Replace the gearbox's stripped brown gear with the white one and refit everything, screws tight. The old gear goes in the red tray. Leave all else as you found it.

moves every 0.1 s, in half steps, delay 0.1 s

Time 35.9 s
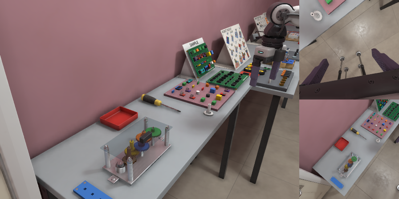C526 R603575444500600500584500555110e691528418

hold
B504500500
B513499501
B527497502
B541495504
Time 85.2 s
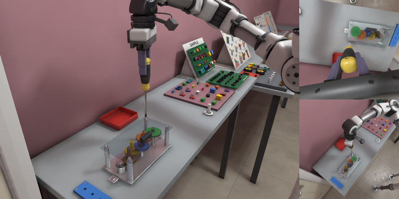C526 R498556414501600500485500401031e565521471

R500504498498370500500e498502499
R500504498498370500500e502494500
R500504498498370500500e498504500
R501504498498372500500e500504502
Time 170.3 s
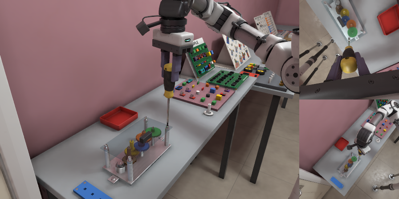C526 R516556402499600500440499580031e567524474

R501492498500598500500e527444493
R500498498500622500500e532436490
R498498499500626500500e522454490
R498498499500626500500e511474493
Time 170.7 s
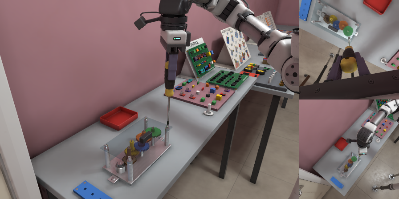C526 R516555402499600500501500600031e571515472

R498500499500624502500e499494496
R500500498500624502500e500496498
R500500498500626500500e501492496
R498498500500626500500e497496497
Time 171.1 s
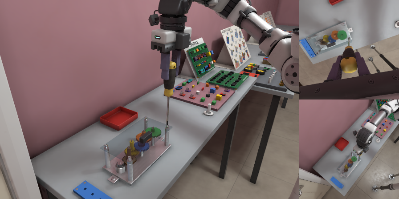C526 R516555401499600501576500565031e572512471

R498498500500626500500e493502498
R498500500500626500500e498500499
R498500500502626500500e498500499
R498500500502626500500e494506500
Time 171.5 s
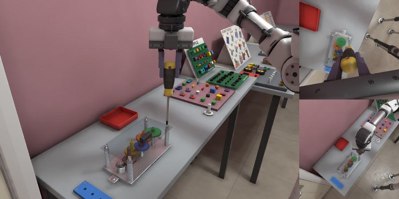C526 R515555401500600501600500494031e572511471

R498500500502626501500e499504502
R499500502500626502500e502500501
R500500502500626500500e500504502
R500500502500626500500e504496501
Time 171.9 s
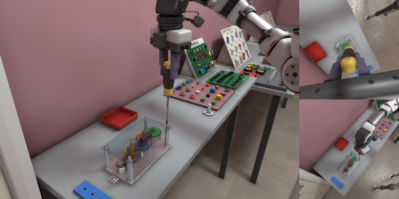C526 R515555402501600501551500414031e571511471

R500500502500626500500e506496500
R500498502502626500500e505500503
R502500501500626500500e504500501
R500500502502626500500e501506504
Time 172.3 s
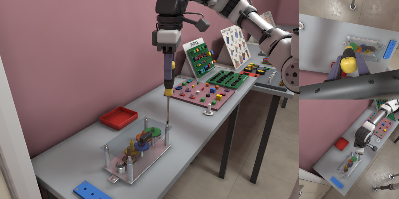C526 R515555402501600499477500403031e572511471

R502500501502618500500e505498503
R500498500500578500500
R500498500500534500500
R500500500
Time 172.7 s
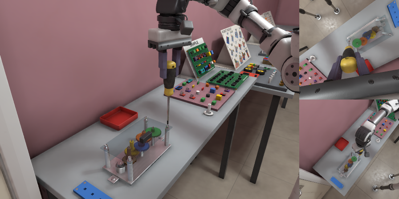C526 R515555402501600499416500446031e573511472

hold
hold
R500504500
R500506498
R500510498
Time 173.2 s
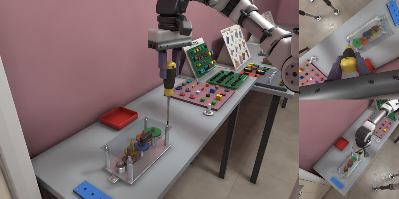C526 R515555402501600499415500447031e574510471

R500510498500492500500
R500508500500452500500
R500504500500406500500e471552509
R498502500498380500500
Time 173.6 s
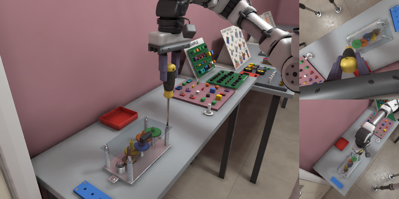C526 R515556402501600499428500431031e572512472

R498502500498374499500e478538503
R498504499498372500500e485520500
R500504498500370500500e496502499
R500504498500372500500e496502499
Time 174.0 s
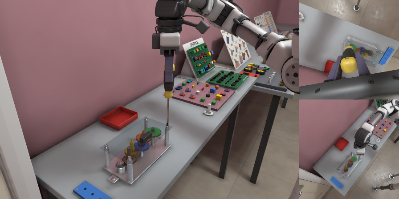C526 R515556402502600500506500400031e567520473

R500504498498372500500e498502499
R500502498498372500500e502498500
R501504498498372500500e502502501
R502502500498372500500e503502503
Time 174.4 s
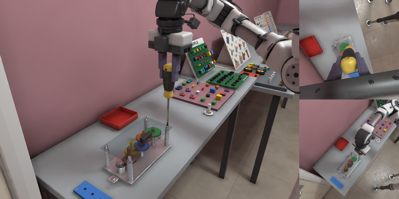C526 R515556401502600501581499441031e567520472

R502502500499372502500e507498504
R500502500498372500500e503506505
R500502498498372500500e505504505
R500502500498372500500e503506503
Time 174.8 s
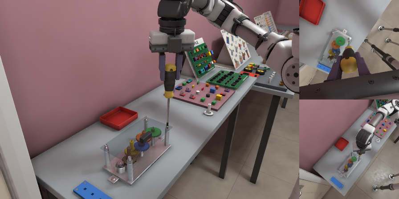C526 R516556401500600502597499524031e567520472

R500502500498372500500e505504505
R500502500496372501500e507502504
R500504500498372500500e505506505
R500504500498372500500e503510505
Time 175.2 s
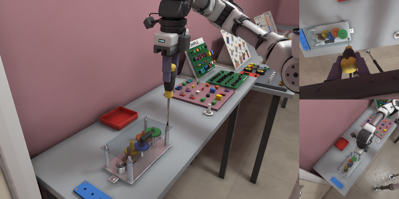C526 R516556402499600501543499590031e568520473

R500502500498372499500e508502506
R498502500496374499500e500516506
R500502500498382499500
R500496500498426499500
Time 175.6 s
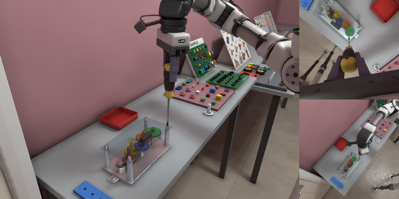C526 R516556402499600500458499591031e568521473

R500488500498484499500
R501486498498552500500
R501490498500598500500e528446495
R500498498500620500500e529444493
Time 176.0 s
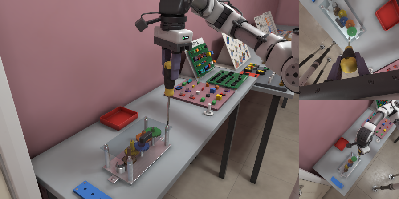C526 R516555402499600500459500591031e567523473

R500500498500624500500
R500500498500626502500e522454490
R500498498500626500500e511472493
R498498499500626500500e497496497
